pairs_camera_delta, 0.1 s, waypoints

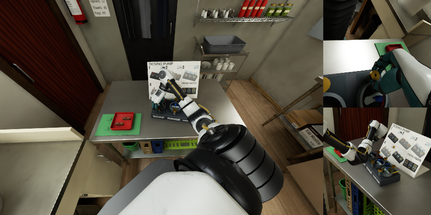R -19 2 749, 0 64 77, -72 53 -44, 18, tips 14 29 124, 24 62 125, 6 62 124, -10 41 64, -21 39 58. Base. Head -40 50. Camera 682, 0 -64 -77

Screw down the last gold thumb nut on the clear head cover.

position x=-1 y=+0 z=+0 rotation rx=-0.1 ry=+9.0 rz=+10.9 grip=-16 thumb thumb_x=+4 thumb_y=+25 thumb_z=-8 index index_x=-2 index_y=-12 index_z=-4 middle middle_x=+0 middle_y=-8 middle_z=-3 ring ring_x=+0 ring_y=+0 ring_z=-3 little little_x=+1 little_y=+0 little_z=-3 | base forward=+0 left=+0 turn_left=+0.0 | head pan=+0.7 tilt=+0.1
